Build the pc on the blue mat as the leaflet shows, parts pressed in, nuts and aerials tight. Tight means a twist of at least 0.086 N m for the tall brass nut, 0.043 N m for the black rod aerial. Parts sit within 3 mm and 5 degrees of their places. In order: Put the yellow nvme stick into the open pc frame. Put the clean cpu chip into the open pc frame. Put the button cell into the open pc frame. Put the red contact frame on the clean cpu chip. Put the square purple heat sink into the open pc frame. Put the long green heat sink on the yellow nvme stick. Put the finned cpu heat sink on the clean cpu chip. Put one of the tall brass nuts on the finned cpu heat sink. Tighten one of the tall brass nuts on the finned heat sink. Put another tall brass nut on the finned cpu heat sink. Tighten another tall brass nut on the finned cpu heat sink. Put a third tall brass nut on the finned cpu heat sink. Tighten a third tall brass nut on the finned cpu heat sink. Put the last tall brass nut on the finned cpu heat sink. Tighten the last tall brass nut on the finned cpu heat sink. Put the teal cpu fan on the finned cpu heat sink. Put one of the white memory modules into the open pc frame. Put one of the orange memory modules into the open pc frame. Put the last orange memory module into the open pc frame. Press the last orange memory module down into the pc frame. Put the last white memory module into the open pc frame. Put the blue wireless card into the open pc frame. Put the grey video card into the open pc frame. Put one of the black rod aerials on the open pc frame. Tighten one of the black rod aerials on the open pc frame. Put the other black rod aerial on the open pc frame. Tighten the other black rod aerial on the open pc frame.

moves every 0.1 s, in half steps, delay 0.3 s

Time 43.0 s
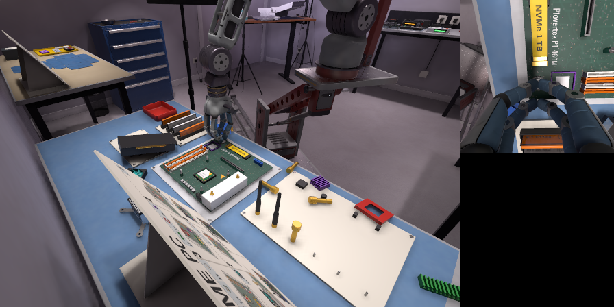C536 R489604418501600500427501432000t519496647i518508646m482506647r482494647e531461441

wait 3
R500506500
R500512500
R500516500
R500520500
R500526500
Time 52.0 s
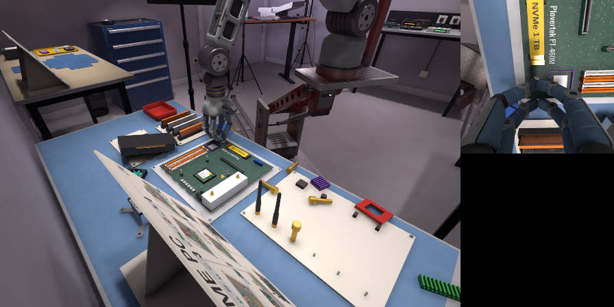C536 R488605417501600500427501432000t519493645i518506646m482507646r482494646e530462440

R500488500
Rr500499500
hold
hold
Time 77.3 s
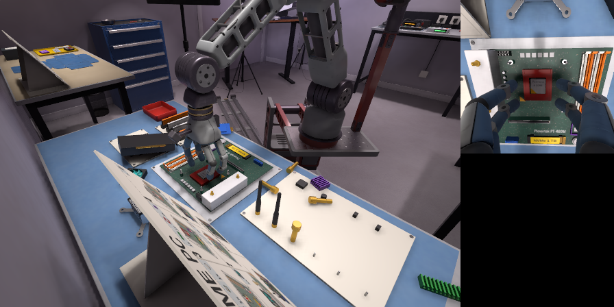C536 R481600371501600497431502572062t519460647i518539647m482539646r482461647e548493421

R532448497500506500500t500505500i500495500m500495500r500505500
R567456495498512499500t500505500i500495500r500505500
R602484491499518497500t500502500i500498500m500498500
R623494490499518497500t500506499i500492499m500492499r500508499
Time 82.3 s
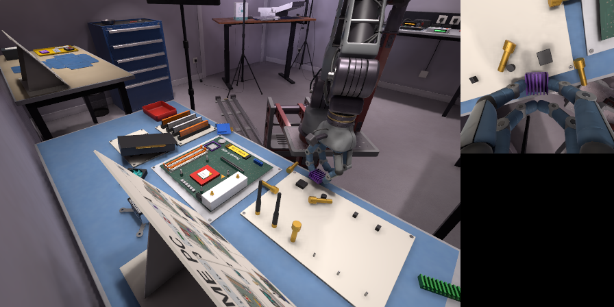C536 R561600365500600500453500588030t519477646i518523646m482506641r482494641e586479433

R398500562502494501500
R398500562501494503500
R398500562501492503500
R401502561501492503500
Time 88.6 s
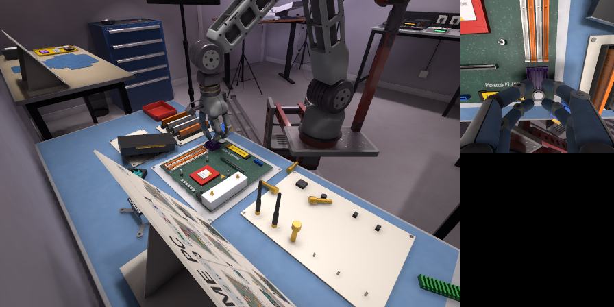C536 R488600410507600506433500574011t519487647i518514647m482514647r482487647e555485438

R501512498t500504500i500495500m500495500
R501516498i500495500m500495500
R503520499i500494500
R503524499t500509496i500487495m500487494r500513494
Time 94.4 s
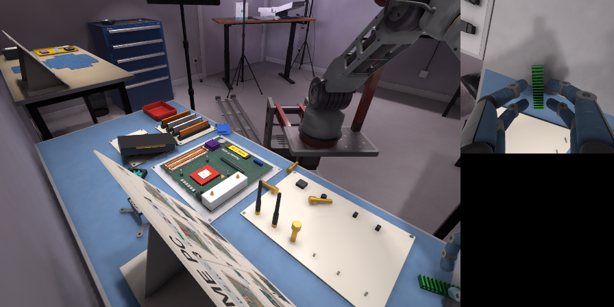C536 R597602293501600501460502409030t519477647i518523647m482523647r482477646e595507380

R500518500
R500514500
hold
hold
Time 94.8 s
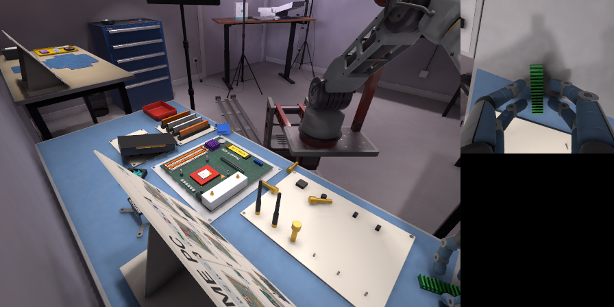C536 R596607293500600500460500408036t519474647i518526647m482526647r482474646e595508380

hold
Rt500504500i500497500m500496500r500503500
Rt500507500i500493500m500493500r500507500
Rt500510500i500490500m500490500r500510500
Rt500511500i500489500m500489500r500511500
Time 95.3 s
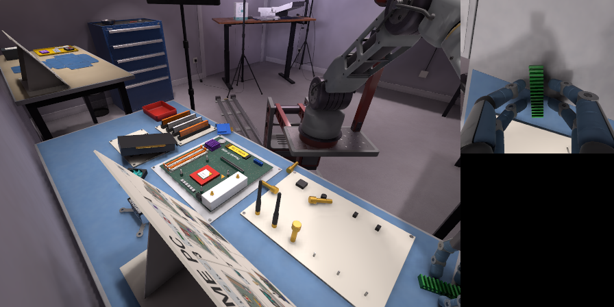C536 R596608293500600500460500408036t519474647i518526647m482526647r482474646e595508379

Rt500503499i500496499m500496499r500504499
Rt500509495i500486494m500486494r500513494
Rt500517491i500474487m500475487r500524488
Rt500522489i500469484m500469484r500530484
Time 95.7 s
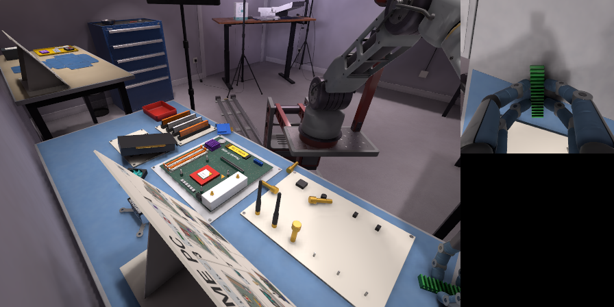C536 R596608293500600500460500408019t519483647i518518647m482518647r482482647e595508379

hold
Ri500471485m500471485
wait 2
R493470508500498500500
R484442521500496500500
R459446548
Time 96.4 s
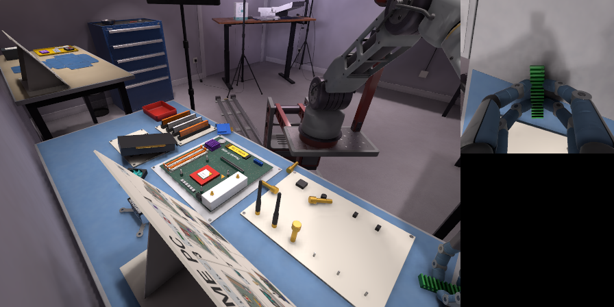C536 R596608293500600500460500408016t519485646i518516646m482516646r482484645e595508379

R436472572
R422486589
R419494594500502500500
R418498596500504500500
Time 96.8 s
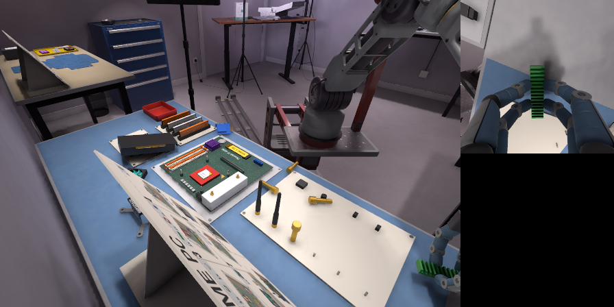C536 R592600298500600500462500407016t519485646i518516646m482516646r482484645e593503385

R418500596502506501500
R416500595502506501500
R416500595502506501500
R418498596502508501500
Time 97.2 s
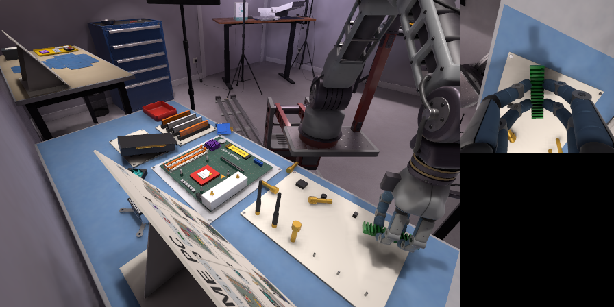C536 R574598318500600499461499408016t519485646i518516646m482516646r482484645e586492400

R418498596502512501500
R416498595500514500500
R416500595502514501500
R416500595502514501500
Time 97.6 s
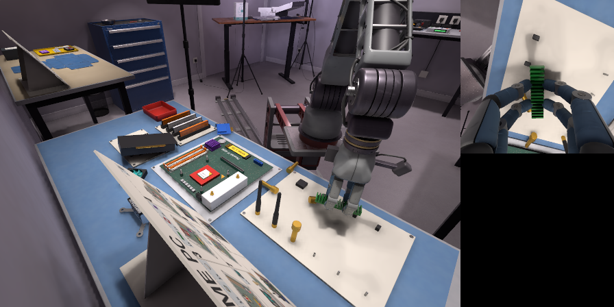C536 R557599338500600500456500410016t519485646i518516646m482516646r482484645e581485414

R416500595502514501500
R418498596502516501500
R418500596501518503500
R416500595501520503500
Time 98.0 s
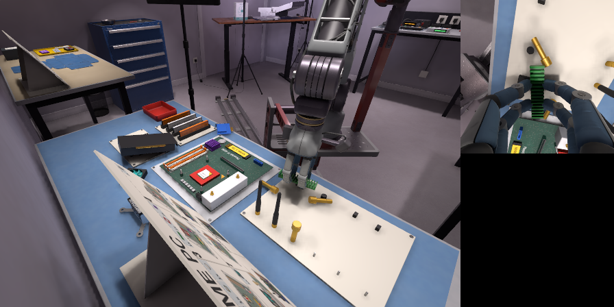C536 R539599359500600500447500415016t519485646i518516646m482516646r482484645e577482426

R417500593502520501500
R423500587502518501500
R430502578502516501500
R446510562502512501500
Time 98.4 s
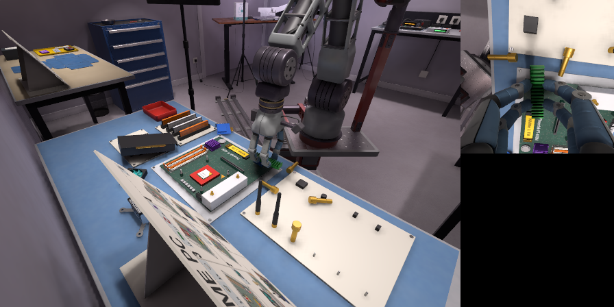C536 R521599380500600499436499423016t519485646i518516646m482516646r482484645e574480435

R463516541502508501500
R481512521
hold
hold
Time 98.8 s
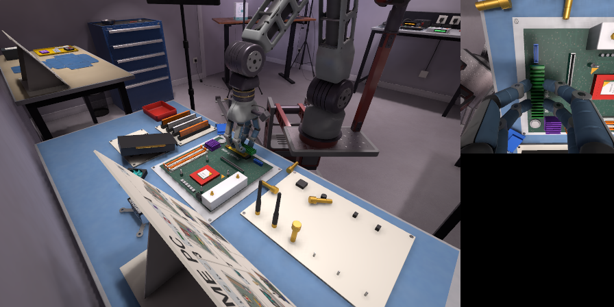C536 R507599397500600500428500431016t519485646i518516646m482516646r482484645e569480439

hold
hold
hold
hold
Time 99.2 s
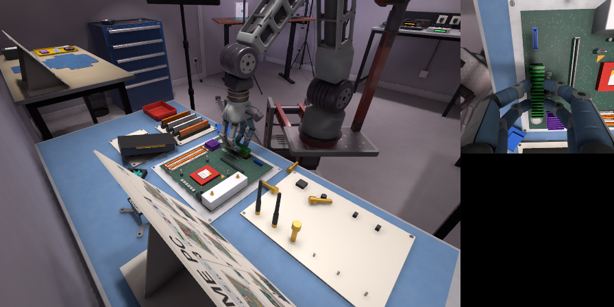C536 R505601399500600500427500432016t519485646i518516646m482516646r482484645e568481439

R500502500
R500508500
R500512500500498500500t499520491
R500512500
R499510502501498498500
R499510502
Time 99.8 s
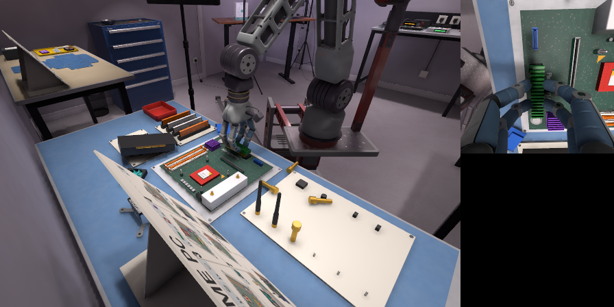C536 R505602399500600500427500432016t519485646i518516646m482516646r482484645e567481439

R500512500
R500512500
R500516500
R500520500
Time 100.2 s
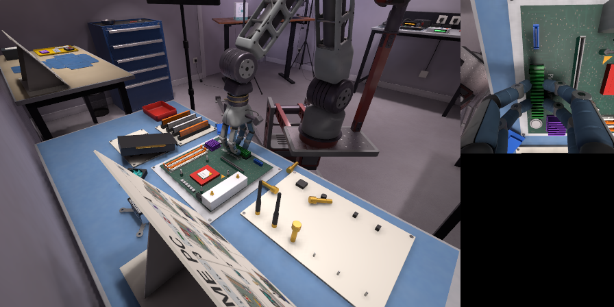C536 R505604399501600501428501431016t518484646i518516646m482516646r482484645e566482438

R500524500
R502528501
R502532501
hold
R500500500500500500500
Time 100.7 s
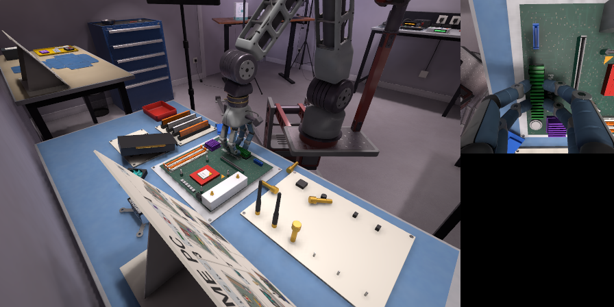C536 R505605399500600500428500431015t518484646i518516645m482515645r482484645e565482437

hold
R500504500
hold
hold
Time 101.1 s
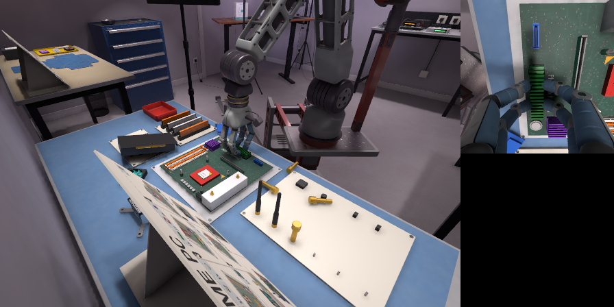C536 R505605399500600500428500431016t518484646i518516645m482515645r482484645e566482438

hold
R500500500
hold
hold
hold
R500500500
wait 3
Ri500473486m500473486r500528486
R500502500t500510496i500486495m500486495r500514495
R501502498t500499500i500499500m500499500r500501500
Ri500501500m500501500r500499500
hold
R500496500t500500499
R500484500t500499500i500501500m500501500r500499500
R500476500t500497500i500503500m500503500r500498500
R500474500r500498500
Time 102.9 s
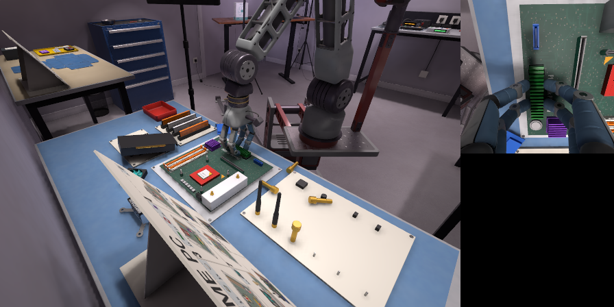C536 R505605399500600500428500431020t518482646i518518645m482517645r482481645e566482437

R500484500t500497500m500503500r500498500
Ri500502501m500503501r500498501
Ri500502501
hold
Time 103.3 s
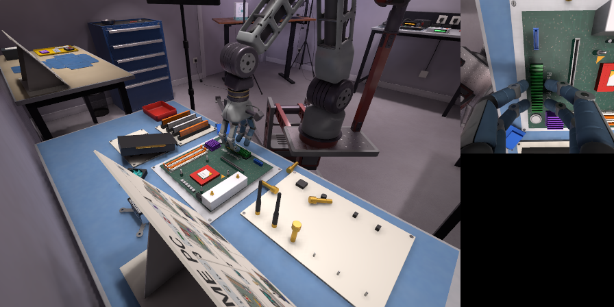C536 R505600399500600500428500431025t518479646i518520645m482520646r482479645e568481439

R499496497500498500500t500498500i500503500m500503500r500497500
R489480487500488500500t500494500i500506500m500506500r500494500
R474464473500476500500t500491500i500509500m500509500r500491500
R453474450500460500500t500489500i500511500m500511500r500489500
R434490430500444500500t500489500i500512500m500512500r500489500
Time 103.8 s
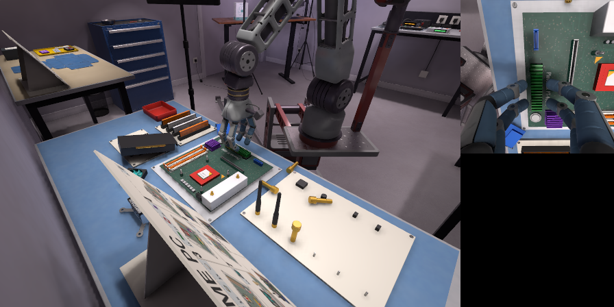C536 R505599399500600500429500430031t518476646i518523646m482523646r482476646e568481439

R422502419500438500500t500489500i500512500m500512500r500488500
R420502415500436500500t500489500i500512500m500512500r500488500
R419502412500436500500
R420502415499436502500
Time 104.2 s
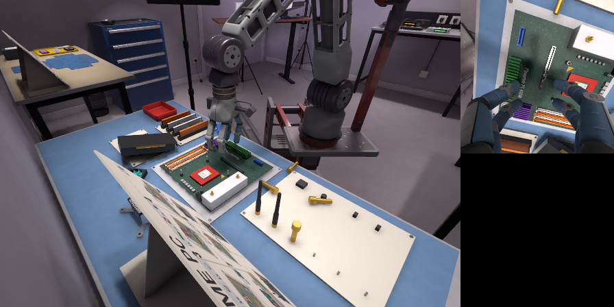C536 R493594387500600500456501410056t518463646i518536646m482536646r482464646e562483434

R419502417497436501500
R420502415497436501500
R418502414499438502500
R420502415499438502500
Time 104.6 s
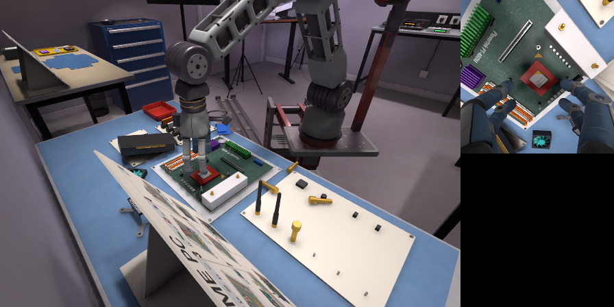C536 R476595369500600501502501400075t518454646i518545646m482545647r482455646e547494421

R426502423499444502500
R436500434497450501500
R448500445497460501500
R461500459499472502500
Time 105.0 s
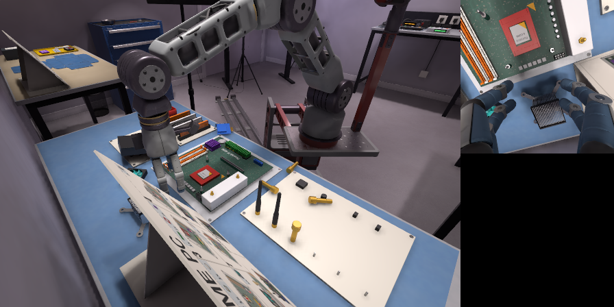C536 R458595351501600501546500411075t518454646i518546646m482546646r482454646e532510408

R481500477499486502500
hold
R498498499
hold
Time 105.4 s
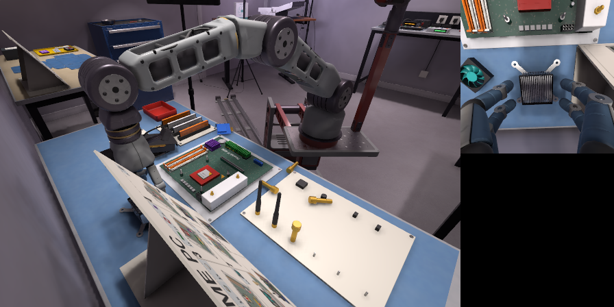C536 R448595341501600501568500426075t518454646i518546646m482546646r482454646e522527399

hold
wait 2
R500510504
R501520507
R501522505
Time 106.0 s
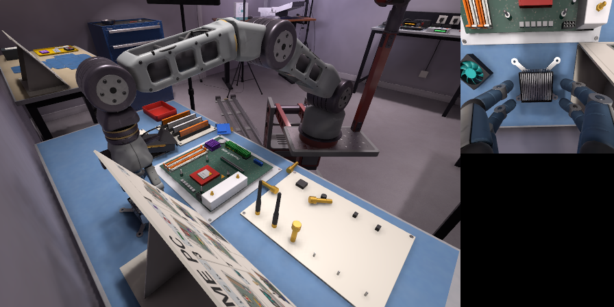C536 R448595340500600500568500427075t518454646i518546646m482546646r482454646e522529398

R502518501
R500516500
R500514500
hold
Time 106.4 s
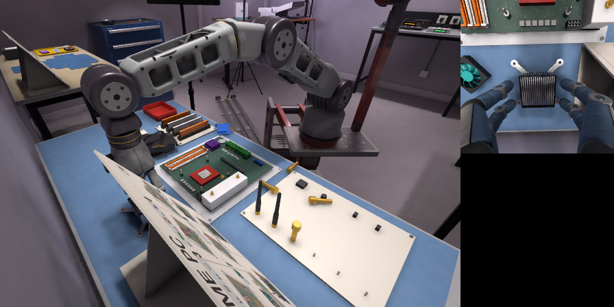C536 R448598341500600500568500427075t518454646i518546646m482546646r482454646e522528399

R500502500
hold
hold
Rt500504500i500496500m500496500r500504500
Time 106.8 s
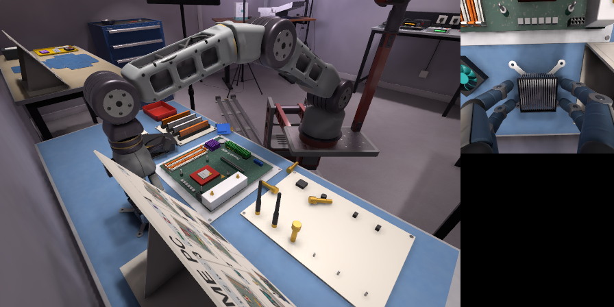C536 R448601341500600500568500427075t518454646i518546646m482546646r482454646e522528399

Rt500508500i500493500m500493500r500507500
Rt500510500i500490500m500490500r500510500
Rt500511500i500489500m500489500r500511500
Rt500502500i500495500m500496500r500504500
Rt500510498i500484497m500484497r500515497
Rt500519496i500471493m500472493r500527493
Rt500523494i500466490m500467490r500533490
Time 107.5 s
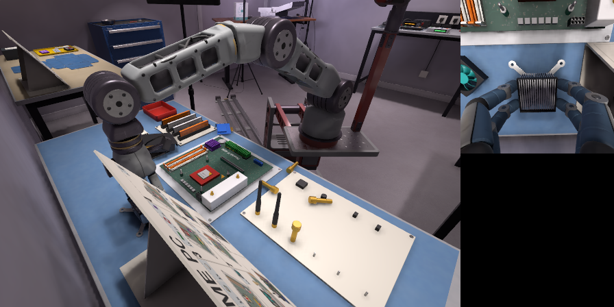C536 R448601341500600500568500427059t518463646i518538647m482538647r482463647e522528399

hold
Ri500468491
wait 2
R506468506
R516440516
R539434536499500502500
R564454557
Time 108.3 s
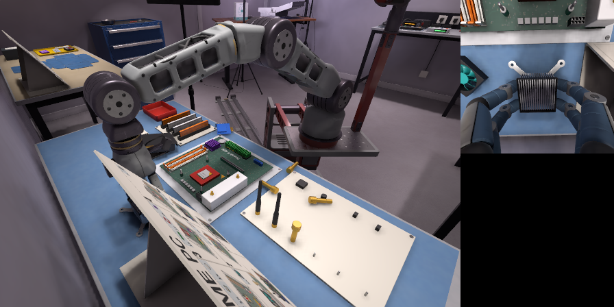C536 R448601341501600500568500427056t518464646i518536646m482536646r482464646e522528399

R582470574
R590490581
R586498579
R577500571
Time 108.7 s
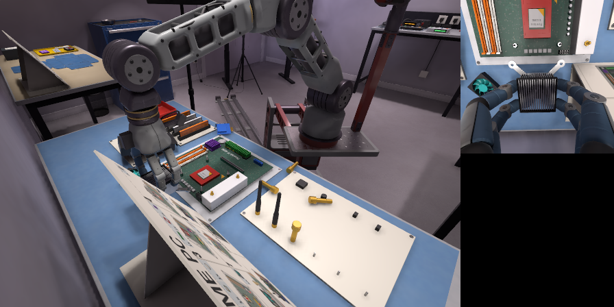C536 R458589350500600500568500427056t518464646i518536646m482536646r482464646e530513406

R561500555
R543498541
R524500523
hold
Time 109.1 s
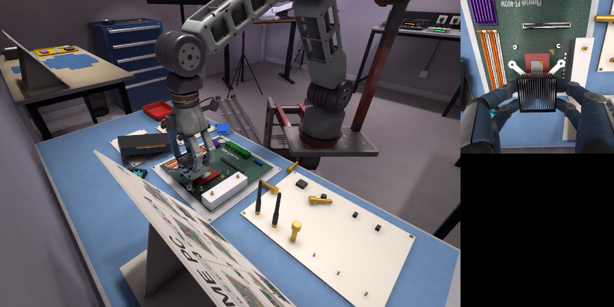C536 R476589366499600499568500427056t518464646i518536646m482536646r482464646e545495419

hold
hold
R500498500
hold
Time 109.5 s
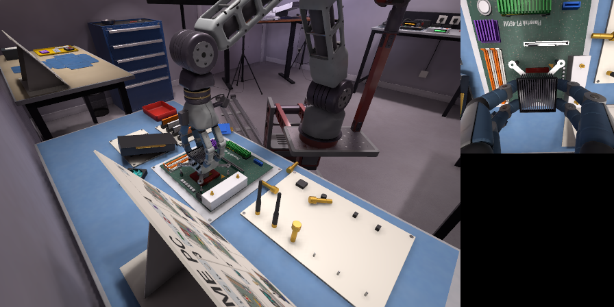C536 R480589370500600500568500427056t518464646i518536646m482536646r482464646e550491423

hold
R500500500
R500504500
R500510500
R502510501499502502500
R502510501
R500510500
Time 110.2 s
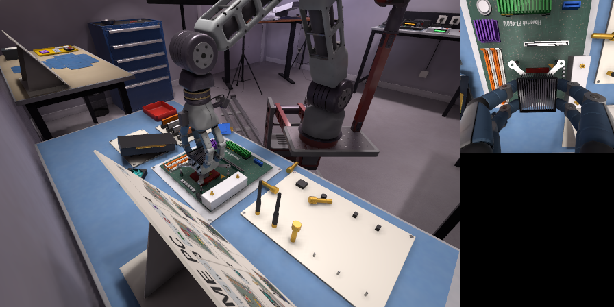C536 R480590370500600500568500427056t518464646i518536646m482536646r482464646e550491422

R500512500
R500510500
R500510500
R500510500
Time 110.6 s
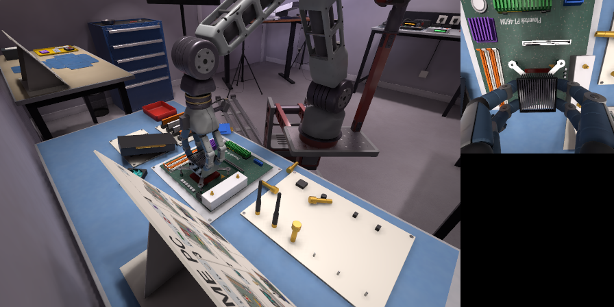C536 R480593370499600499568500426056t518464646i518536646m482536646r482464646e550492422

R500510500
R500510500
R500510500
R500508500
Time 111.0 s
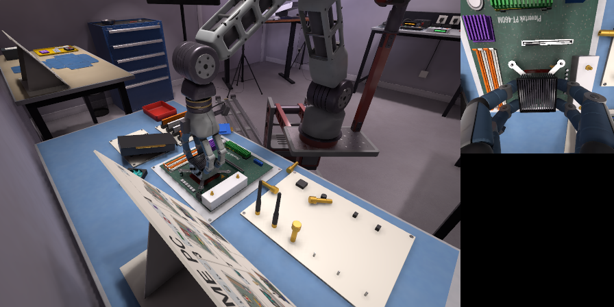C536 R481595370499600499568500426056t518464646i518536646m482536646r482464646e549492422

hold
R502506501
Rm500470492r500529492
hold
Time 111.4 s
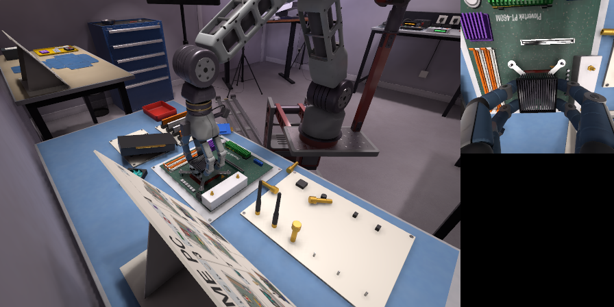C536 R480597370499600499568500426053t518465646i518535646m482535646r482465646e549493421

R500500500t500513497i500481496m500482496r500518496
Rt500502500i500497500m500497500r500503500
R500498500t500499500i500501500m500501500r500499500
hold
R500492500t500500499
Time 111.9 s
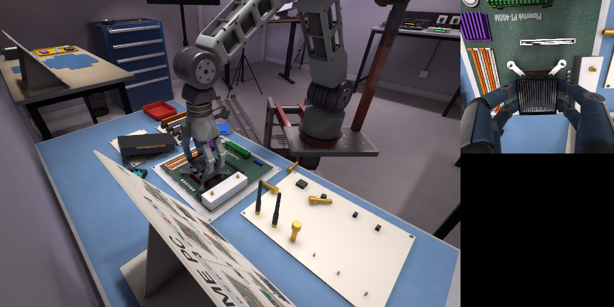C536 R481597370499600499568500426053t518466646i518535646m482535646r482466646e548493421

R500480500t500499500i500501500m500500499r500499500
R500466500t500497500i500503500m500503500r500497500
R500458500t500492500i500508500m500508500r500491500
R498462499t500492500i500508500m500509500r500491500
R500480500t500495500i500505500m500505500r500495500
